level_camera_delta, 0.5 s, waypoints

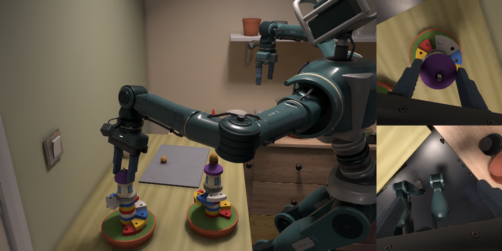R 328 351 1380, 0 100 0, 59 0 81, 110. L -177 450 761, -17 97 -17, -73 0 69, 52. Base. Camera 649, 0 38 93, 100 1 0

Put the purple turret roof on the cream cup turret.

L500504500500500500516 B500500500
